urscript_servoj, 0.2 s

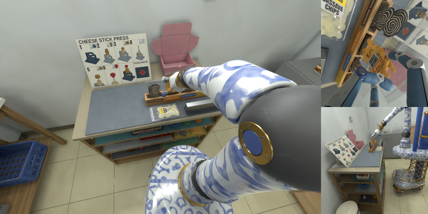R joints 27 -6 37 133 24 12 -24, 500 103 961, 64 16 -75, 73 18 66, 63, tips 0 29 102, 39 22 147, -39 22 147. Torso joints 423. Base. Camera 13 154 1437, 58 2 -82, 4 -100 0
servoj([0.4629, -0.1002, 0.6515, 2.3139, 0.4172, 0.2067, -0.4138])
rq_move(142)
set_thumb([0.000, 0.029, 0.102])
set_index([0.039, 0.022, 0.147])
set_middle([-0.039, 0.022, 0.147])
set_torso([0.423])
set_base([0.000, 0.000, 0.0000])

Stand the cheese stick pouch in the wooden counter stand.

servoj([0.5242, -0.0690, 0.7265, 2.2995, 0.3150, 0.1671, -0.3162])
rq_move(146)
set_index([0.037, 0.022, 0.147])
set_middle([-0.037, 0.022, 0.147])
